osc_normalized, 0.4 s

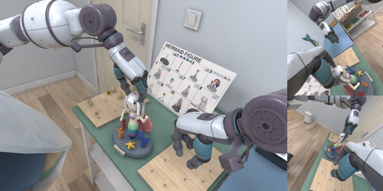R 520 -62 222, 0 -2 -100, 19 98 -2, 7, tips 21 38 153, 23 78 155, 8 54 93. L 558 188 252, 22 -2 -98, -16 99 -5, 21, tips 22 -29 153, 23 -85 154, 9 -55 79. Camera 239 -167 609, 57 56 -60, 74 -67 8

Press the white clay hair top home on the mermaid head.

[0.000, 0.000, 0.000, 0.000, 0.000, 0.000, 0.87, 0.000, 0.000, 0.000, 0.000, 0.000, 0.000, 0.000, 0.000, 0.000, 0.002, -0.004, 0.001, 0.022, 0.003, -0.093, 0.90, 0.000, 0.000, 0.000, 0.000, 0.000, 0.000, 0.000, 0.000, 0.000]
